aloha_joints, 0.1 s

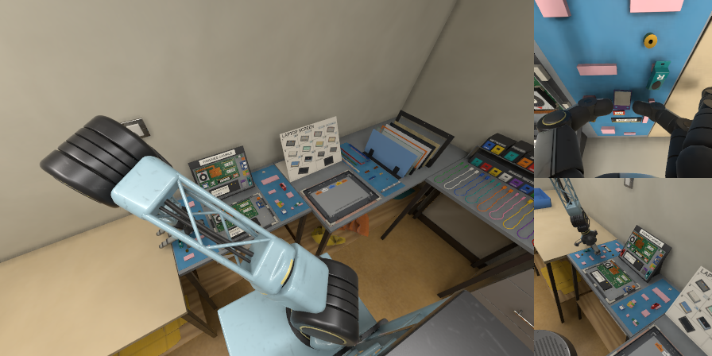R joints -47 50 -19 118 -22 -5 -29, 637 294 29, 37 1 -93, 3 100 3, 29, tips 0 -27 158, 30 125 157, 0 25 160, -30 124 157. Torso joints 563. Base. Camera 12 168 935, 62 -30 -72, -44 -90 0
[-0.825, 0.878, -0.326, 2.053, -0.379, -0.088, -0.503, 0.19, 0.000, -0.027, 0.158, 0.030, 0.125, 0.157, 0.000, 0.025, 0.160, -0.030, 0.124, 0.157, 0.563, 0.000, 0.000, 0.000]

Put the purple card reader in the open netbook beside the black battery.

[-0.827, 0.879, -0.329, 2.054, -0.370, -0.091, -0.512, 0.19, 0.000, -0.028, 0.158, 0.030, 0.125, 0.157, 0.000, 0.025, 0.160, -0.030, 0.124, 0.157, 0.563, 0.000, 0.000, 0.000]
